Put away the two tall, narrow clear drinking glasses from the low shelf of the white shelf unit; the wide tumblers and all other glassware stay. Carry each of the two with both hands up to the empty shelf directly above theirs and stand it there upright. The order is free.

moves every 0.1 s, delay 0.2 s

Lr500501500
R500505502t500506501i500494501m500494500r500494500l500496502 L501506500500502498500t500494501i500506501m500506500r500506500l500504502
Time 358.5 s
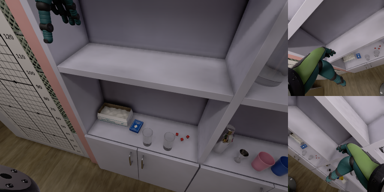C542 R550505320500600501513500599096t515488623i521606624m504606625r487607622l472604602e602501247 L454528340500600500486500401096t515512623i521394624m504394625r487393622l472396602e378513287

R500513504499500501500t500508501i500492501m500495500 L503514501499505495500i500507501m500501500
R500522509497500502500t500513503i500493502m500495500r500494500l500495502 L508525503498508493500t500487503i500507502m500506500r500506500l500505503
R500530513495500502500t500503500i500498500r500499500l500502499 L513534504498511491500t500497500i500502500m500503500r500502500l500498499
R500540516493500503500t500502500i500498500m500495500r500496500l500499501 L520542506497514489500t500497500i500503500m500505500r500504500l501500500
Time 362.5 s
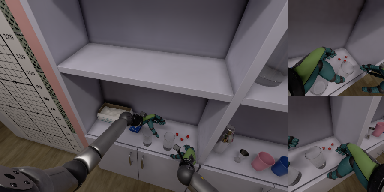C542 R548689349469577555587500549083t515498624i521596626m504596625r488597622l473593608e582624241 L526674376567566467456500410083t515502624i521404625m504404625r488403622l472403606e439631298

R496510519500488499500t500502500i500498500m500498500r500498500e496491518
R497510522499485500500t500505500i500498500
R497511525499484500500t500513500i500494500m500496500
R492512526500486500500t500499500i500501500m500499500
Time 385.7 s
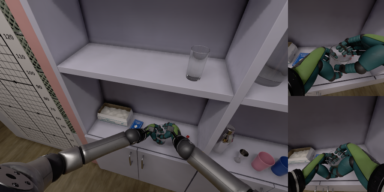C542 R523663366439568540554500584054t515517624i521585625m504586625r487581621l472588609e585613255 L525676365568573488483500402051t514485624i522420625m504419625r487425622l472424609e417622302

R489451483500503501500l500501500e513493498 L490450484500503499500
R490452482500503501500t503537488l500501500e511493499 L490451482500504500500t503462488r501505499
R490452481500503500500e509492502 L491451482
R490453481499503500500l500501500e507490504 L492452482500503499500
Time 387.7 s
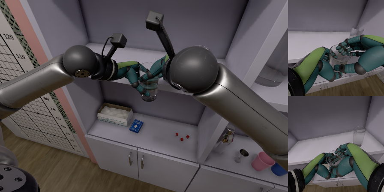C542 R503559347441569543558499582053t516517624i521585625m504585625r488581621l472587610e585575279 L504573346567573484478499402051t514485624i520420625m504419625r488425622l472424609e389575317

R494482549500497501500e493449505 L494476547501497499500
R495490553500497501500t501537489m501487498e486455504 L495484550501497499500t506461489i500522496
R495498553499497501500e480463505 L495492550501497500500
R497506548499498501500e478474505 L496501545501497500500
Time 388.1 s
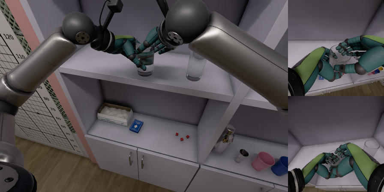C542 R500547369438569539553499585053t516517624i521585625m504585625r488581621l472588610e582546283 L502561369568572488483499401051t514485624i520420625m504419625r487425622l472424609e398576326

R498515540500499501500e479485505 L497509538501497500500
R499521529e484493504 L498515527
R499524520500500501500e489498503 L499518518
R499522512e494504502 L499517510
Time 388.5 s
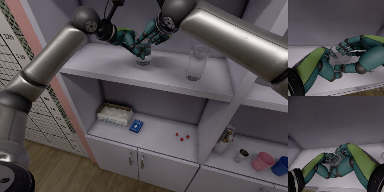C542 R499551386437568537550500586053t516517624i521584625m505585625r488581621l472588610e574537285 L501565385568573490486499401051t514485624i520420625m504419625r488425622l472424609e403578328

R499520506e497508502 L499514504
R500515503t500537488 L499509501500498500500
R500510502 L500505500
R500507502
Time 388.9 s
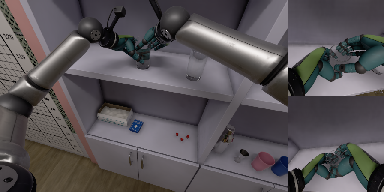C542 R499557389437568537550500587053t516517624i521584625m505585625r488581621l472588610e573539285 L500571388568573491487500401051t514485624i520420625m504419625r488425622l472424609e402580327

hold
hold
hold
R500506502 L500500500
R500507502 L500501500
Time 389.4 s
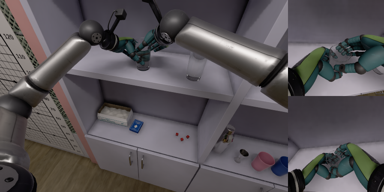C542 R499558389437568537550500586053t515517624i521584625m505585625r488581621l472588610e573539285 L501572388568573491487500401051t515485624i520420625m504419625r488425622l472424609e402581327

hold
R500506502
L500500500500500500500
hold
Rt500529493i499484498m500491499r500496500 Lt504470493i500517497m500510498r500504499
Rt500510499i500495500m500497500r500499500 Lt501490499i500506500m500503500r500501500
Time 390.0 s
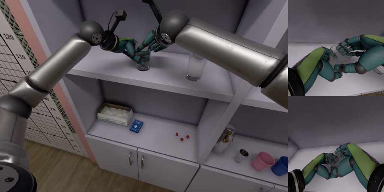C542 R499558389437568537550500586054t515516624i522584625m505585625r488581621l472588610e573540286 L501573388568573491487500401051t515486624i521420625m504419626r487425622l472424609e401581327

Rt500499500i500501500m500501500r500501500 Lt500501500i500499500m500499500r500499500
Rt500499500i500501500 Lt500501500m500499500r500498500l500498500
Rt499499500i500502500m500502500r500502500l500502499 Lt500501500i500498500m500498500r500498500l500497500
Rt499499500i500503500m500503500r500503500l500503499 Lt500501500i500498500m500498500r500497500l500496500
Rt500494499i500506500m500506500r500506500l500507498 Lt501506500i500494500m500495500r500493500l500493500
Rt500484499i499510500m500510500r500511500l499513495 Lt501512500i500490500m500490500r500487500l501490500
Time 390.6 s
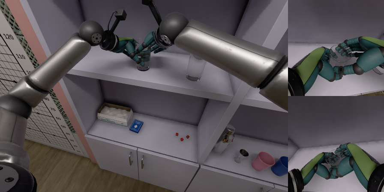C542 R499560389437568537550500586059t515513624i522587625m505588625r488583621l473587610e573540286 L501572388568573491487500401057t514488624i521417626m504416626r487423622l472421609e401581327

Rt500479499i499512500m500512500r500512500l500510496 Lt501515500i500486500m500486500r500484500l500484497
Rt500480499i499507500m499508500r500508500l500508496 Lt501513499r500487500
Rt499481498i500501500m499502500l500503498 Lt501507499i500496499m500496499
R497501498500499500500t499482497i500497500m500497500l500501500 L500501501t502502500i500502500m500501499
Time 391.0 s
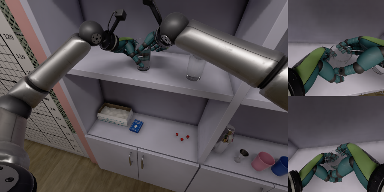C542 R500560390437568537551500586081t516504625i521600625m504600625r488596621l472599605e573540286 L500572388568572491487500401088t514505624i521402626m504403626r487406622l472406607e401581326

R498500497t499482496i500497500m500496500l499500500 L499500502t502500501i500502500
R502497495t499482496l499499500 L494497502t502498501
R508492492500498500500t498481495l500498501 L488493503499499500500t502495501
R518487488500497500500l500498501e522490490 L480488503499498500500t502493502
